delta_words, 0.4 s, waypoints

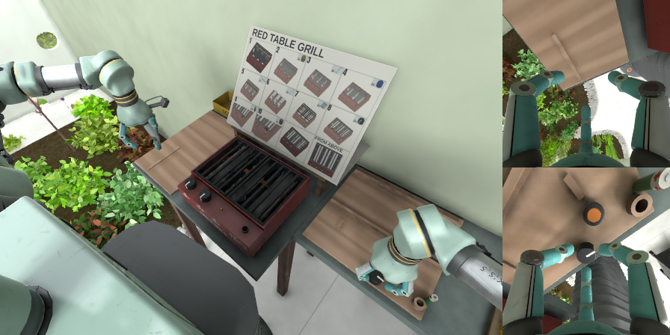R 263 648 188, 0 100 0, -41 0 -91, 43, tips 0 -30 146, 25 15 146, -25 15 146. L -364 536 581, 0 100 0, 78 0 -62, 74, tips 0 45 147, 39 -22 146, -39 -23 146. Base. Camera 676, -5 77 64, 100 7 0

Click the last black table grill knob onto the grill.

R down 7 open 1i500500500m500500500 Lt500500500i501500501m500500500 B500500500
